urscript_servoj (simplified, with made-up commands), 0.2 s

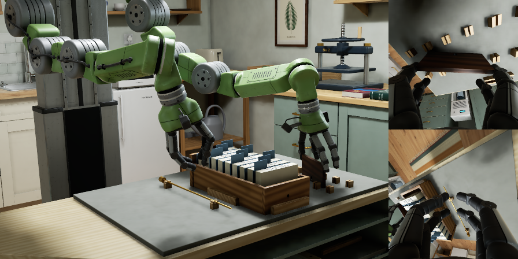R joints -7 50 26 23 160 118 -98, 688 -52 162, 0 35 -94, -39 -87 -32, 13, tips 18 -15 147, 18 14 146, -18 15 147, -18 -15 146. L joints 18 33 24 42 137 110 104, 641 411 73, 10 19 -98, -93 37 -3, 126, tips 18 78 144, 18 -71 146, -18 -57 148, -18 57 148. Torso joints 716. Base. Camera 1612 -689 446, -81 56 -19, 57 82 -3
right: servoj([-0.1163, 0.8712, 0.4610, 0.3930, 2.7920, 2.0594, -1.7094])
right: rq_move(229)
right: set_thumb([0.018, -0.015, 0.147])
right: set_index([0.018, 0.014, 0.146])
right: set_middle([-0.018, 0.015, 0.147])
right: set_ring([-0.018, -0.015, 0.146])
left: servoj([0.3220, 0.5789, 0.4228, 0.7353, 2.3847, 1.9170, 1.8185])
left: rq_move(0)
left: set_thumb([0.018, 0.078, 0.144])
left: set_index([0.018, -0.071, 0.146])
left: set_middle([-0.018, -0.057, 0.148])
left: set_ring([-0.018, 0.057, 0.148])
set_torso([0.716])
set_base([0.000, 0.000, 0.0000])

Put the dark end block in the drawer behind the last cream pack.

right: servoj([-0.1164, 0.8724, 0.4595, 0.3924, 2.7924, 2.0586, -1.7091])
right: set_index([0.018, 0.015, 0.146])
right: set_middle([-0.018, 0.014, 0.147])
left: servoj([0.3223, 0.5790, 0.4222, 0.7351, 2.3856, 1.9159, 1.8188])
left: rq_move(17)
left: set_thumb([0.018, 0.067, 0.148])
left: set_index([0.018, -0.057, 0.149])
left: set_middle([-0.018, -0.053, 0.149])
left: set_ring([-0.018, 0.053, 0.149])
set_base([0.000, 0.000, -0.0004])
